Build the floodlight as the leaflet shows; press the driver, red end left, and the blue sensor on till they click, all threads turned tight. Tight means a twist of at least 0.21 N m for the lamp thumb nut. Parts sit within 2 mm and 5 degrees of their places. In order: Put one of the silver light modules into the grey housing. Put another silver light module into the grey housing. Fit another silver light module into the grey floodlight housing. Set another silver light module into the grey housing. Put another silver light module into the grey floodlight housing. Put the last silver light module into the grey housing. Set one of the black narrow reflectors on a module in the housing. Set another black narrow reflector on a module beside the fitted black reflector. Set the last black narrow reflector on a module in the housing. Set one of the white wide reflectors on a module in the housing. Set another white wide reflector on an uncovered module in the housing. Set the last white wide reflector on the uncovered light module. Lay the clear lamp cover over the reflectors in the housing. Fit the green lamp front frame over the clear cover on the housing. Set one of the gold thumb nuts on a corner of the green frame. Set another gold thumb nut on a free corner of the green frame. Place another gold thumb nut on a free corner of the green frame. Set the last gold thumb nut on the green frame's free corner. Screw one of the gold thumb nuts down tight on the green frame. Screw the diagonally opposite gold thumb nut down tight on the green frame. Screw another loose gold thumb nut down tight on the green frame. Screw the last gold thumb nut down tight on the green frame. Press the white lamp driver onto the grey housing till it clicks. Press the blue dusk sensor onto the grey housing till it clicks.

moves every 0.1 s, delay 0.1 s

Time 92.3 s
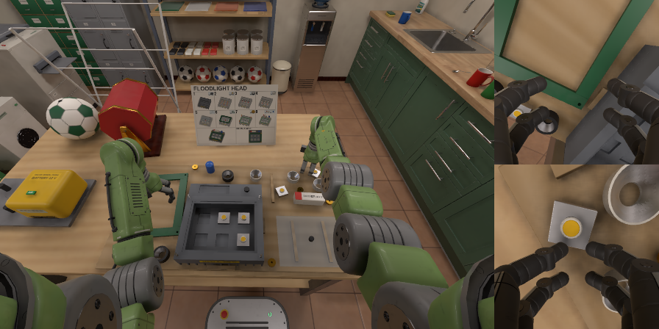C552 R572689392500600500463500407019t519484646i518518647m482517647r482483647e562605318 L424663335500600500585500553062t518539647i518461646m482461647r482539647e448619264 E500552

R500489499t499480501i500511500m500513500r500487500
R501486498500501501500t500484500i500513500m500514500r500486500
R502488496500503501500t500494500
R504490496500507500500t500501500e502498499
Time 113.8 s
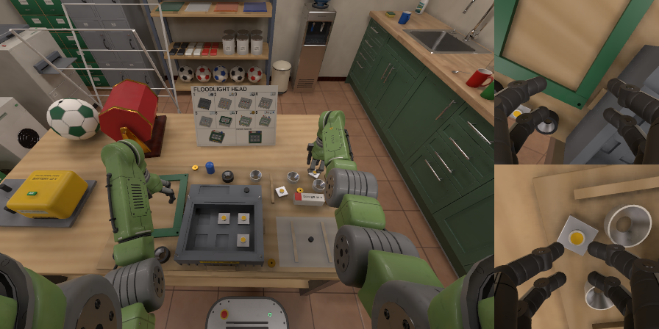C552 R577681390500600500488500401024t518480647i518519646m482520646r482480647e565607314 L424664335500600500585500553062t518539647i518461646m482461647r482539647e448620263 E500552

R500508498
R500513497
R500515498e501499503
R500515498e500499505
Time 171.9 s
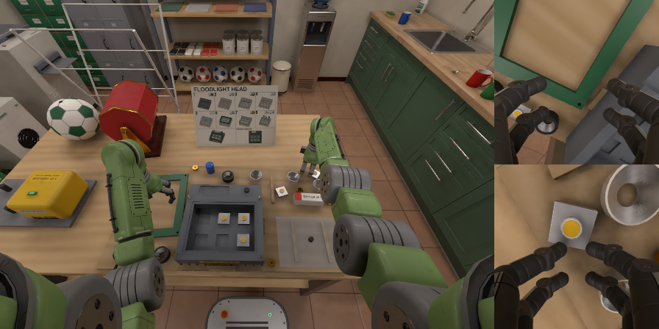C552 R572690391500600500463500407020t519482646i518518646m482518646r482482646e562608317 L424664335500600500585500553062t518539647i518461646m482461647r482539647e448620264 E500552

R501487498500501500500t500485499i500514500m500514500r500486500
R502488497500503500500t501494500
R504490496500507500500t501500500
R507491495500510500500t500502500
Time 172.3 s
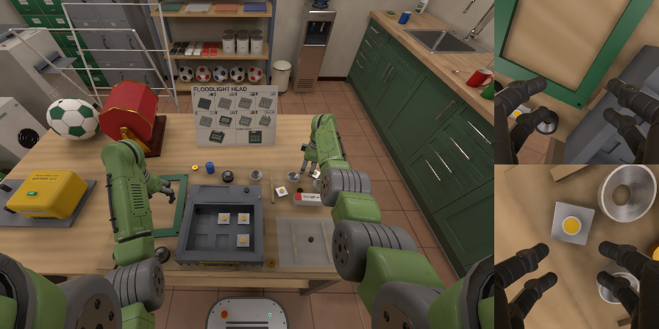C552 R572685391500600500461500408053t518464646i518532647m482532646r482468647e562609315 L424664335500600500585500553062t518539647i518461646m482461647r482539647e448620263 E500552

R509495495500513500500
R509498495500514500500r500499500
R507501496500511500500
R504500497500507500500
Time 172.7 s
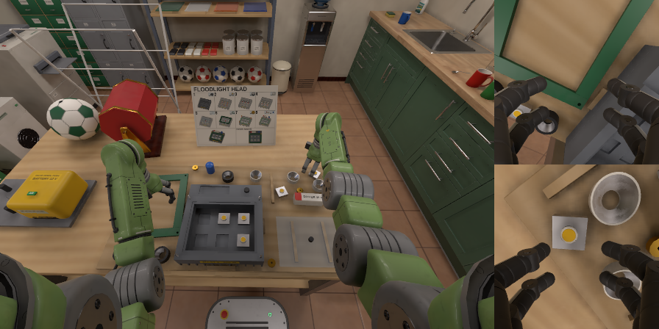C552 R575684389500600500446500416053t518465646i518534647m482533646r482467647e564610314 L424664335500600500585500553062t518539647i518461646m482461647r482539647e448620263 E500552

hold
R500499498500501500500
hold
hold
R500498499500499500500t500503500i500497500m500498500r500503500
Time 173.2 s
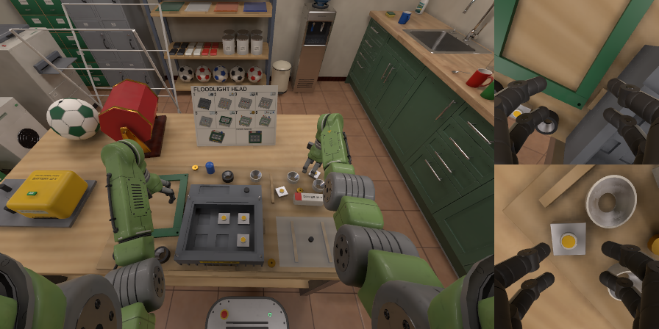C552 R576684389500600500441500420053t518466646i518534646m482533646r482466647e564610313 L424664335500600500585500553062t518539647i518461646m482461647r482539647e448620263 E500552

R500497499500498500500t500508500i500492500m500492500r500508500
R500496499500495500500t500512500i500488500m500488500r500512500
R501496499500492500500t500508500i500492500m500492500r500508500
R501496500501490500500t500508498i500488497m500488497r500512497
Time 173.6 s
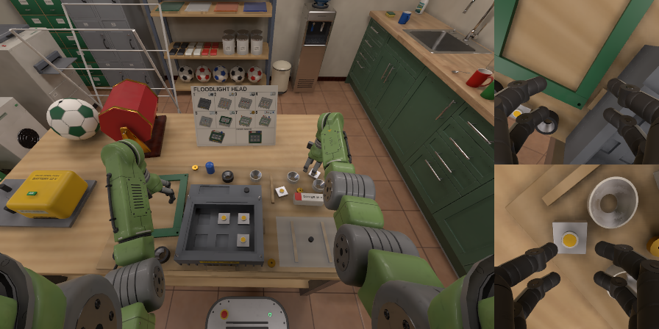C552 R576683389500600500445500417034t518475647i518525647m482525646r482475647e564610313 L424664335500600500585500553062t518539647i518461646m482461647r482539647e447620263 E500552

R501495500501489500500t500501500i500498500m500499500r500502500
R501496499500489500500t500503499i500495499m500496499r500505499
R501496500500491500500t500512496i500483494m500483494r500517494
R500497499500494500500t500500501i500499500m500499500r500501500
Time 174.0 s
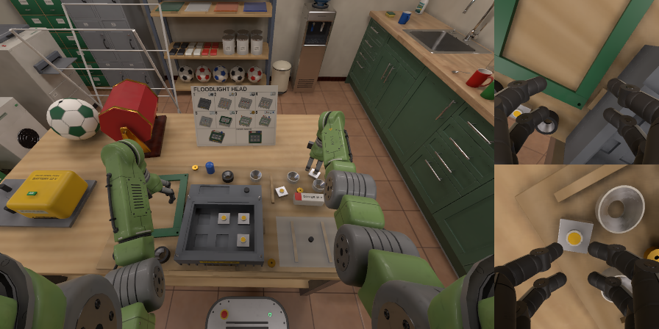C552 R577682390500600500458500409022t518480645i518518645m482519645r482482645e564609314 L424664335500600500585500553062t518539647i518461646m482461647r482539647e448620263 E500552

R500498499500496500500t500506498i500491497m500491497r500509497
Rt500494503i500510504m500509504r500490504
hold
Rt500495502
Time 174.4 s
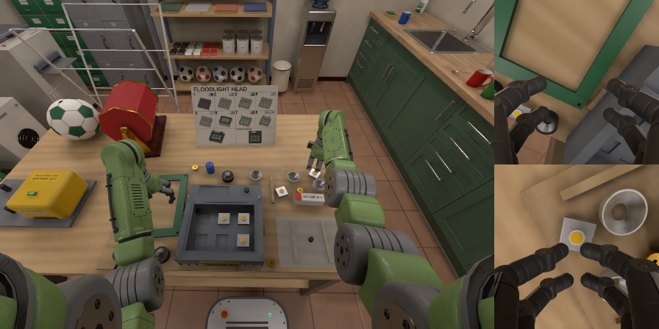C552 R577681390500600500463500407016t518483646i518514645m482514645r482486645e565608314 L424664335500600500585500553062t518539647i518461646m482461647r482539647e448620263 E500552

hold
R500500498i500501500
R500504498m500501500
R500508498500499500500
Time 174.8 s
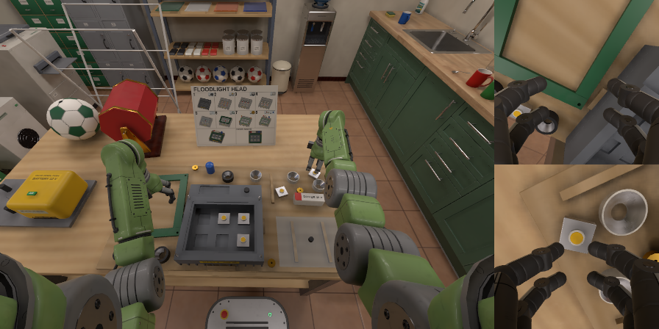C552 R577682390500600500463500407024t518480647i518520647m482519647r482480647e565608314 L424664335500600500585500553062t518539647i518461646m482461647r482539647e448620263 E500552

R499512498
R500514498
R500515498
R500512498
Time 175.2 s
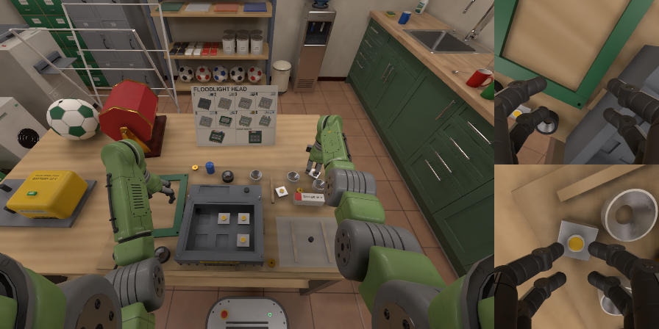C552 R577687390500600499464499407024t518480647i518520646m482520647r482480647e565608315 L424664335500600500585500553062t518539647i518461646m482461647r482539647e448620263 E500552

R500506498
hold
hold
Rt500502500i500498500m500497500r500503500
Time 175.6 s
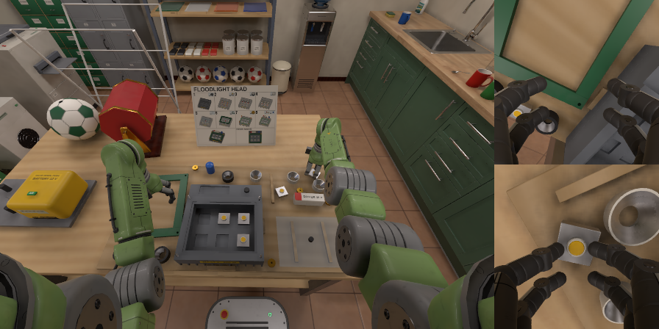C552 R577690390500600500463500407024t518480646i518520646m482520647r482480647e565608316 L424664335500600500585500553062t518539647i518461646m482461647r482539647e448620264 E500552

Rt500505500i500496500m500495500r500505500
Rr500505500
Rt500505500i500496500m500496500r500504500
Rt500504498i500493498m500493497r500507497
Rt500505498i500492497m500492497r500508497
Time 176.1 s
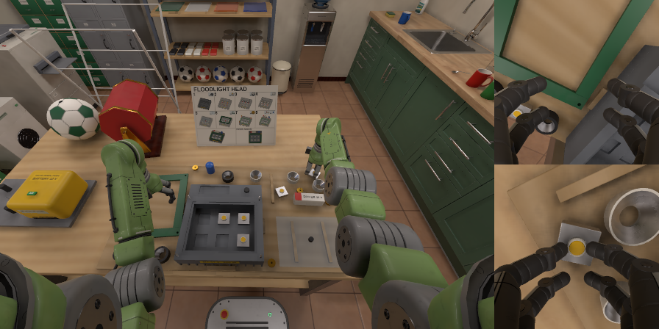C552 R577689390500600500463500407017t518484647i518517646m482515647r482485647e565608316 L424664335500600500585500553062t518539647i518461646m482461647r482539647e448620264 E500552

Rt500506498i500491497m500493497r500508497
Rm500496499
hold
Rr500501500
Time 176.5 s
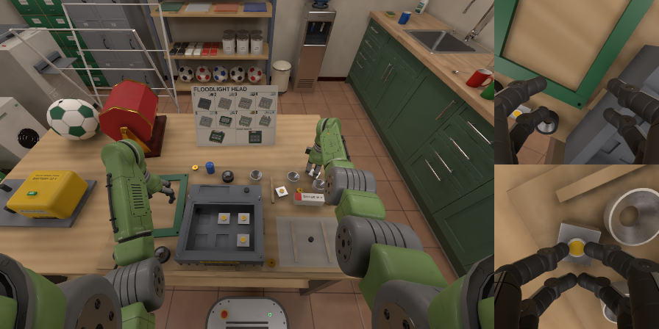C552 R577690390500600500463500407014t518486646i518515646m482508644r482493644e565608316 L424664335500600500585500553062t518539647i518461646m482461647r482539647e448620264 E500552

R499501498i500493498
R496501498
R493501499
R491501499
R489502499i500495499
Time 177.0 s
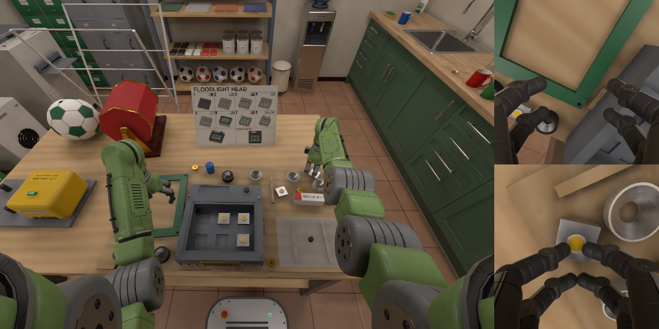C552 R576689391500600500463500407009t518488646i518513645m482507644r482493644e564608316 L424664335500600500585500553062t518539647i518461646m482461647r482539647e447620264 E500552

R490501499t500504499i500496499m500498500r500502499
R492500499i500497499
R495499499t500499500i500501500m500501500r500499500
Rt500493502i500506502m500507502r500493502
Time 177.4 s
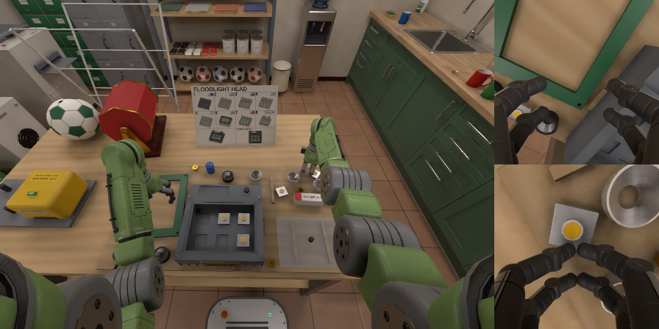C552 R572690391500600500463500407000t518492644i518508644m482507644r482493644e563608316 L424664335500600500585500553062t518539647i518461646m482461647r482539647e448620263 E500552

Rt500491502i500510503m500510502r500490502
Rt500491502m500509502r500491502
Rt500493502i500506502
R500499498t500493501i500506501m500504500r500496500
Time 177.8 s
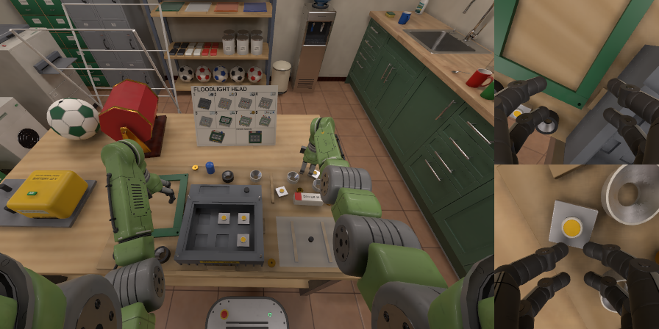C552 R572690391500600500463500407016t518484646i518516646m482516646r482484646e562608317 L424664335500600500585500553062t518539647i518461646m482461647r482539647e448620264 E500552

R500494498t500487501i500509500m500508500r500492500
R500489498t500481501i500512500m500513500r500487500
R501487498500501500500t500487500i500513500m500514500r500486500
R502488497500503500500t500495500
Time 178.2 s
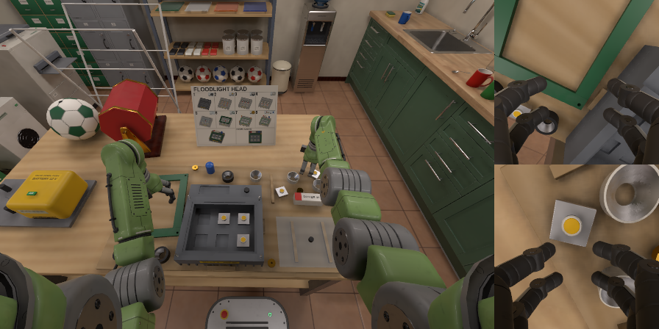C552 R572687391500600500463500407043t518468647i518527647m482527646r482474646e562608316 L424664335500600500585500553062t518539647i518461646m482461647r482539647e447620263 E500552

R504490496500507500500
R507491496500511500500
R509495495500513500500
R509498495500514500500
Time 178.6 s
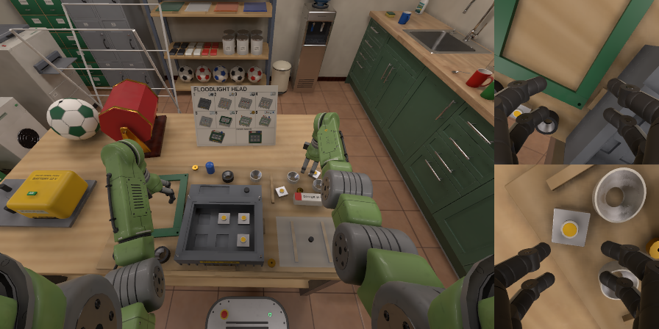C552 R574684390500600500453500412052t518466647i518533647m482534646r482467646e563609314 L424664335500600500585500553062t518539647i518461646m482461647r482539647e448620263 E500552

R507500496500511500500
R504500497500507500500
hold
R500500498500501500500
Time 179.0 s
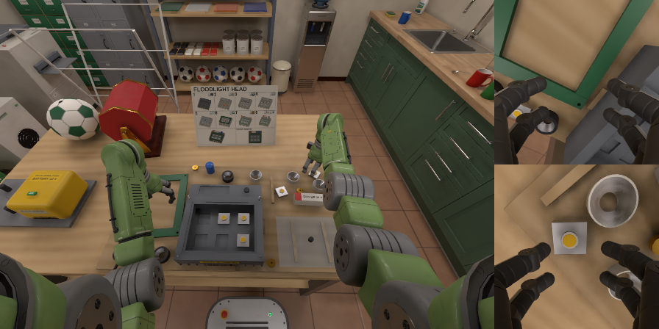C552 R576684389500600500441500419052t518466647i518534647m482534646r482467646e564610313 L424664335500600500585500553062t518539647i518461646m482461647r482539647e447620263 E500552

R500499498
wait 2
R500498499500499500500t500503500i500497500m500497500r500502500
R500497499500497500500t500509500i500491500m500492500r500508500
R500496499500495500500t500513500i500488500m500488500r500511500
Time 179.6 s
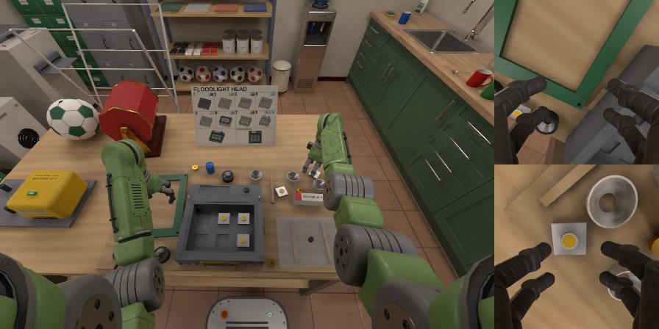C552 R576684389500600500442500419049t518468647i518532647m482532646r482467646e564611313 L424664335500600500585500553062t518539647i518461646m482461647r482539647e447620263 E500552

R500496499500493500500t500508500i500489500m500489500r500511500
R501496499500490500500t500508497i500488496m500488497r500511497
R501496500500489500500t500503500i500498500m500499500r500501500
R501496500500490500500t500503500i500497500m500497500r500502500
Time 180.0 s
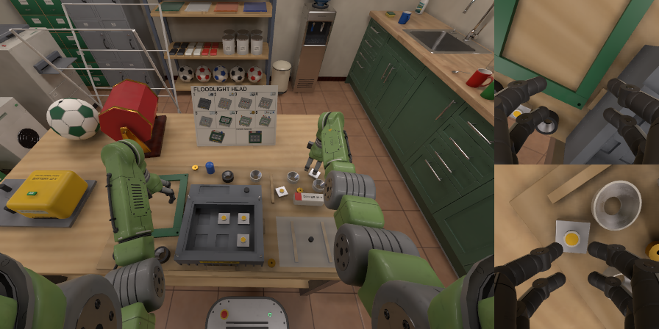C552 R577682389500600500452500413022t518480645i518518645m482518645r482481645e564610314 L424664335500600500585500553062t518539647i518461646m482461647r482539647e448620263 E500552

R501496499501491500500t500510497i500485496m500486496r500514496
R500497499501493500500t500499500i500501501m500500501r500500501
R500498498500496500500
hold
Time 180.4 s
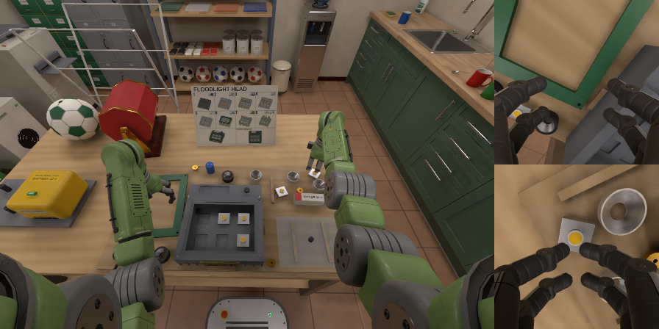C552 R577682390500600500461500408009t518486644i518511644m482512644r482487644e564609314 L424664335500600500585500553062t518539647i518461646m482461647r482539647e447620263 E500552

Rm500504501r500497501
hold
Ri500501500
R500500499
R500504499500499500500
R500508498
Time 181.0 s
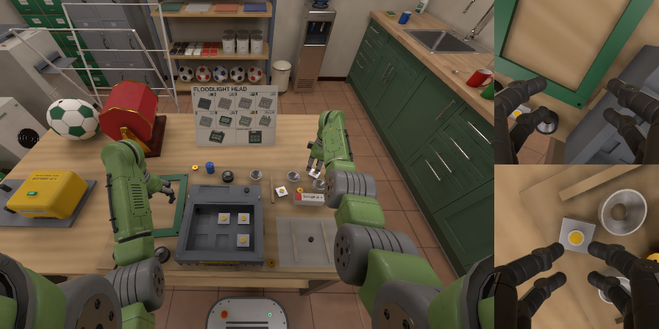C552 R577681390500600500462500407024t518480646i518520647m482520647r482480647e565609314 L424664335500600500585500553062t518539647i518461646m482461647r482539647e448620263 E500552

R499512498
R500514499
R500515498
R500512498
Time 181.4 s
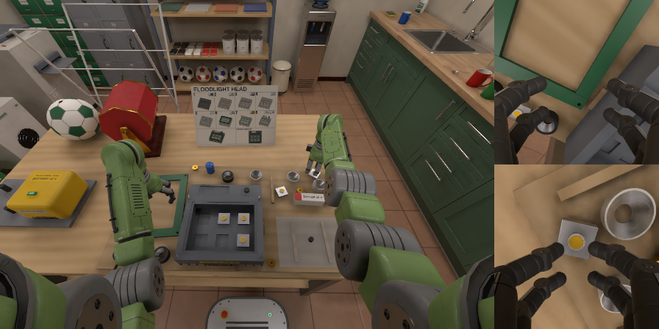C552 R577687390500600500463500407024t518480646i518520647m482520647r482480647e565608315 L424664335500600500585500553062t518539647i518461646m482461647r482539647e448620263 E500552

R500506498
hold
hold
Rt500502500i500498500m500497500r500503500
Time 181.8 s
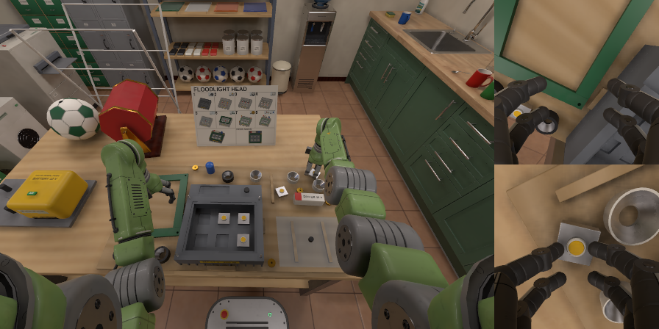C552 R577690390500600500463500407024t518480646i518520646m482520647r482480647e565608316 L424664335500600500585500553062t518539647i518461646m482461647r482539647e448620264 E500552

Rt500504500i500496500m500495500r500505500
Rt500504500m500495500r500505500
Rt500504500i500496500m500496500r500504500
Rt500501500i500499500m500498499r500501499
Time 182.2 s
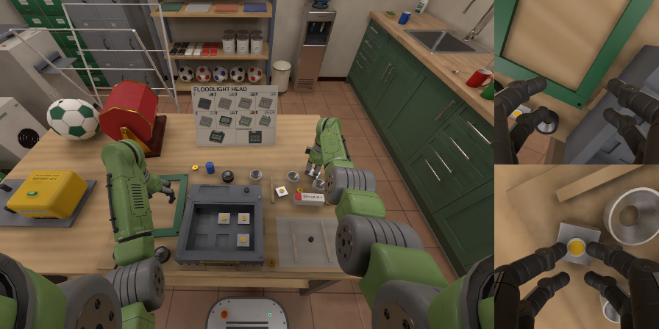C552 R577690390500600500463500407018t518483646i518517646m482515647r482485647e565608316 L424664335500600500585500553062t518539647i518461646m482461647r482539647e448620264 E500552

Rt500505498i500492497m500492497r500508497
hold
Ri500492498m500493498r500507498
Rt500505499
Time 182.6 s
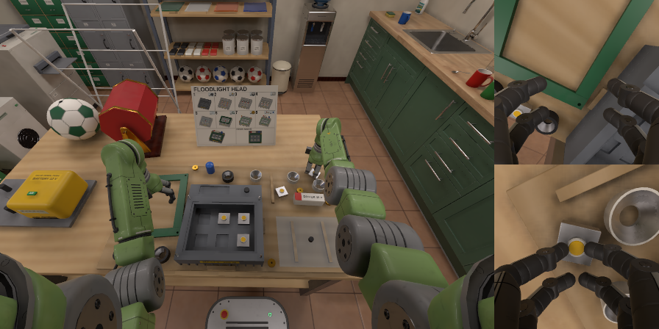C552 R577690390500600500463500407015t518485646i518516646m482509645r482491644e565608316 L424664335500600500585500553062t518539647i518461646m482461647r482539647e448620264 E500552

hold
R499501498
R497501498
R494501499
R490501500
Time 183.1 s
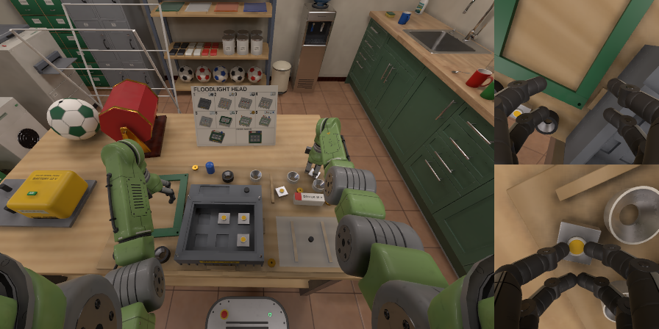C552 R577690390500600500463500407014t518486646i518515646m482507644r482493644e565608316 L424664335500600500585500553062t518539647i518461646m482461647r482539647e448620264 E500552

R488501500500499500500
R489501499t500504499i500494499m500497500r500503500
R492500499500500500500i500496499m500497499
Rt500499500i500501500m500501500r500499500
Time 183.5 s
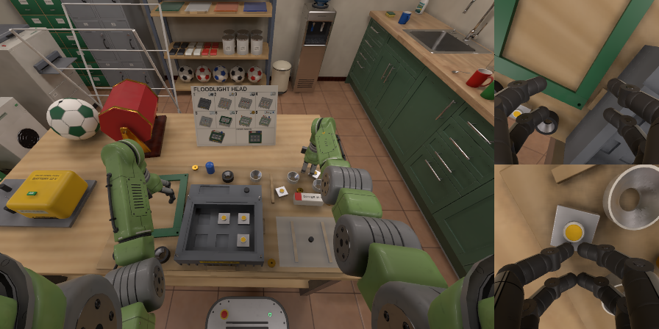C552 R573690391501600500464500407002t518491645i518508644m482507645r482493645e563608316 L424664335500600500585500553062t518539647i518461646m482461647r482539647e448620263 E500552

Rt500494502i500507502m500507501r500493501
Rt500491502i500510503m500511502r500490502
Rt500491502i500509502r500491502
Rt500492502i500508502
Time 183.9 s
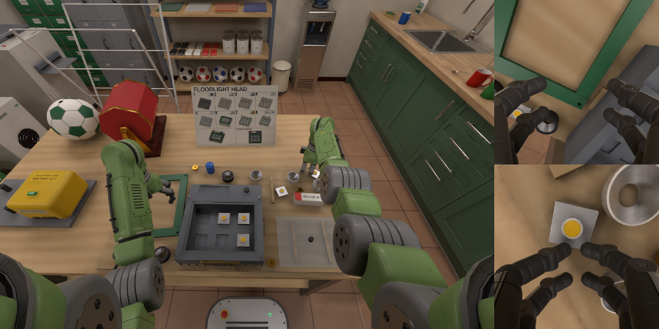C552 R572690391501600500464500407011t518486645i518513645m482514646r482486646e562608317 L424664335500600500585500553062t518539647i518461646m482461647r482539647e448620264 E500552

R499499498t500494501i500508501m500503500r500496500
R499495498t500488501i500514501m500508500r500492500
R500489498t500482500i500513500m500513500r500487500
R501487498500501500500t500485500i500512500m500515500r500486500
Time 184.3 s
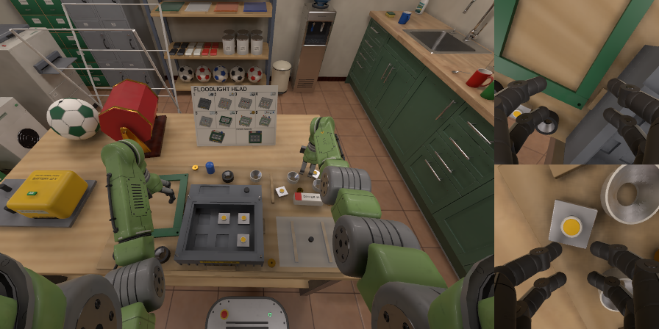C552 R572689391500600500464500407028t519478647i518522647m482519646r482480646e562608316 L424664335500600500585500553062t518539647i518461646m482461647r482539647e448620263 E500552

R502488497500503500500t500494500m500510500r500490500
R504490496500507500500
R507491496500511500500
R509495495500513500500t500501500
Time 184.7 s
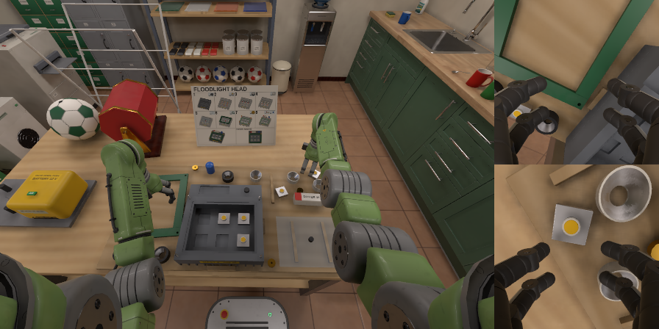C552 R573684391501600500457500410053t519465647i518533647m482533646r482467647e562609315 L424664335500600500585500553062t518539647i518461646m482461647r482539647e448620263 E500552

R509498495500514500500
R507500495500511500500
R504501496500507500500
R502500498500503500500
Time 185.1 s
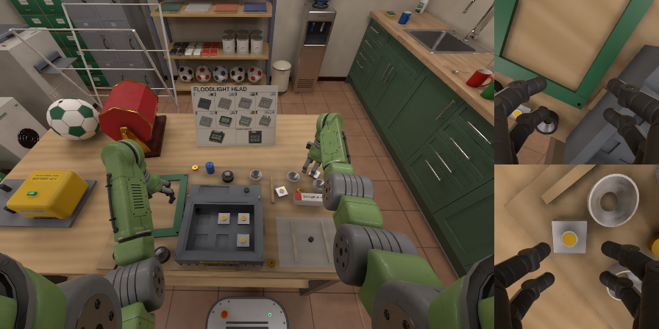C552 R576684389500600500442500418052t519466647i518534647m482534646r482466647e564611313 L424664335500600500585500553062t518539647i518461646m482461647r482539647e447620263 E500552

hold
hold
hold
R499499498500499500500t500506500i500494500m500495500r500506500
R500498498500498500500t500511500i500489500m500489500r500511500
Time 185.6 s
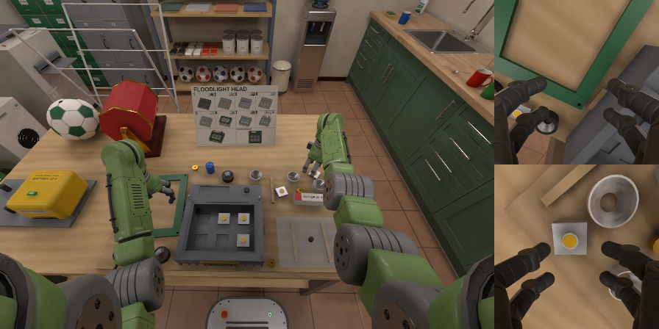C552 R577684389500600500441500419052t519466647i518534647m482534646r482466647e564610313 L424664335500600500585500553062t518539647i518461646m482461647r482539647e448620263 E500552

R500496499500495500500t500512500i500488500m500488500r500512500
R501495499500493500500t500504499i500494499m500495499r500505499
R501495499500490500500t500514495i500480493m500481493r500520493
R501496499500489500500t500503500i500497500m500497500r500503500
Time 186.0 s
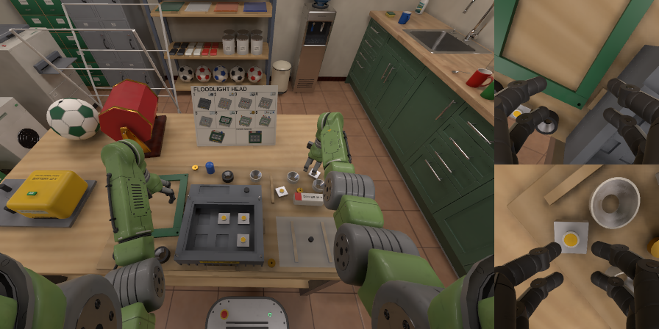C552 R576683390500600500446500416030t519477647i518523647m482523646r482477646e564610314 L424664335500600500585500553062t518539647i518461646m482461647r482539647e447620263 E500552

R500496500500489500500t500508498i500490497m500490497r500510497
R500496500500491500500t500496502i500507503m500506503r500493503
R500497499501494500500
R500498499501496500500
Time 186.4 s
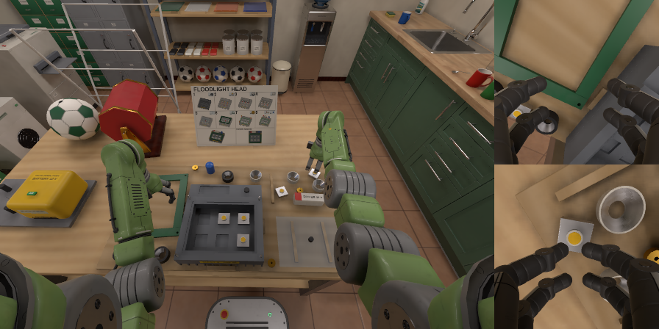C552 R577682390500600499458500409013t519485645i518513644m482514644r482487644e564609314 L424664335500600500585500553062t518539647i518461646m482461647r482539647e447620263 E500552

R500499498t500498501
hold
hold
hold
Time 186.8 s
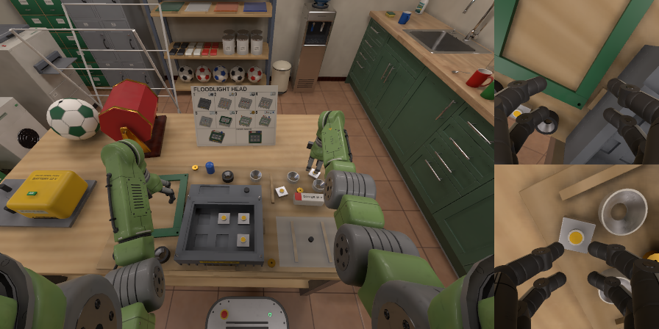C552 R577682390500600500463500407024t519480647i518520646m482520646r482480646e564609314 L424664335500600500585500553062t518539647i518461646m482461647r482539647e448620263 E500552

R500503498
R500508498
R501513498
R500514499
R500514498
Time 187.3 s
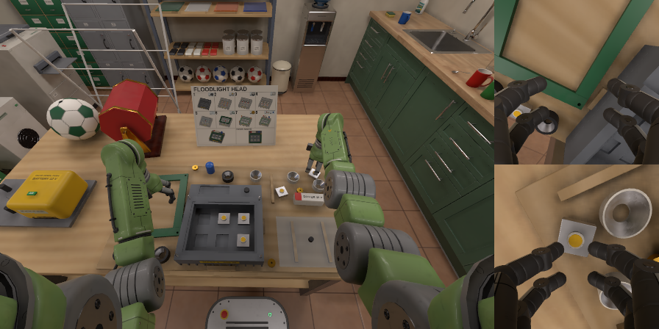C552 R577685390500600500463500407024t519480647i518520646m482520646r482480646e565609314 L424664335500600500585500553062t518539647i518461646m482461647r482539647e448620263 E500552

R500511498
R500506498500499500500
hold
hold
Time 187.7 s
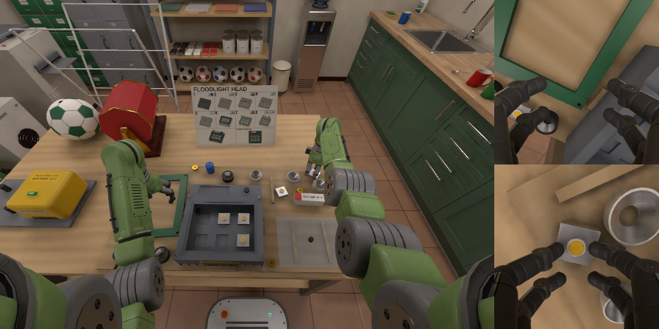C552 R577689390500600500463500407024t519480647i518520646m482520646r482480646e565609316 L424664335500600500585500553062t518539647i518461646m482461647r482539647e447620263 E500552

Rt500503500i500498500m500498500r500502500
Rt500505500i500496500m500496500r500504500
Rr500504500
Rt500504500i500496500m500496500r500504500
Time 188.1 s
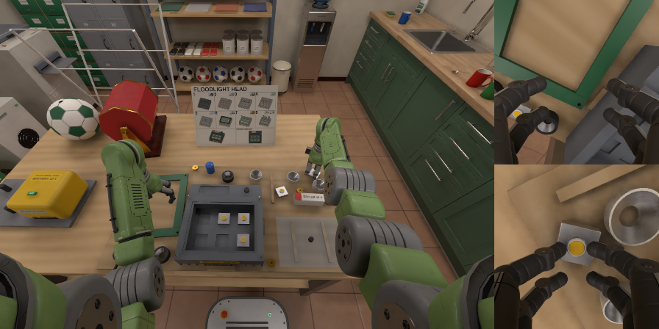C552 R577690390500600500464500407019t519483647i518518646m482517646r482482646e565608316 L424664335500600500585500553062t518539647i518461646m482461647r482539647e448620264 E500552

Rt500505498i500494498m500494498r500506498
Rt500506497i500492497m500493497r500507497
Rt500506498i500491497m500493498r500507498
Rm500496499
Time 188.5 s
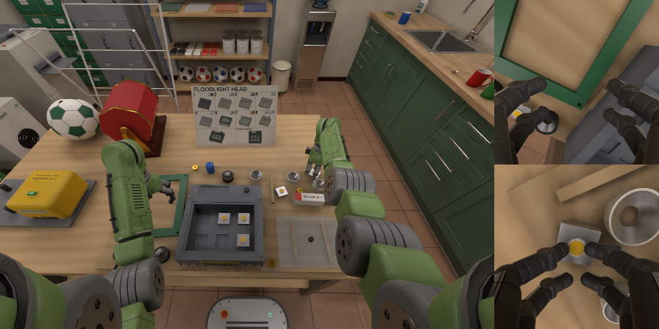C552 R577690390500600500464500407014t519486646i518516646m482511644r482489644e565608316 L424664335500600500585500553062t518539647i518461646m482461647r482539647e448620264 E500552

hold
Ri500493498
R499501498
R497501498t500506498
R494501499
